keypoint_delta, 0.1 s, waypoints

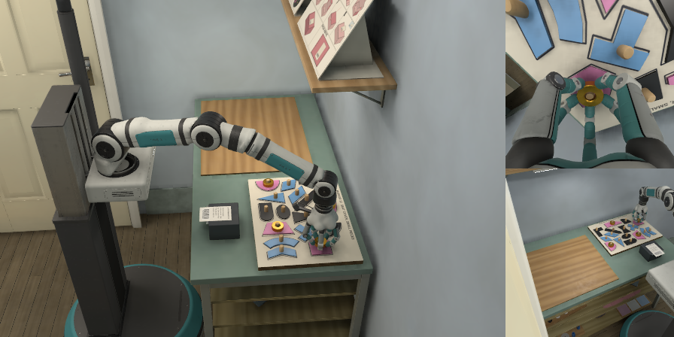R 225 1304 1314, 0 100 0, 99 0 16, 37, tips 0 -26 146, 25 -8 146, 16 22 146, -15 21 146, -25 -7 147. Base. Camera 1353, 0 60 80, 100 1 0

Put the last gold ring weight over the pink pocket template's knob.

R500510500515500502485500498t500503499i495502498m497497498r503496498l505501498 B500501500
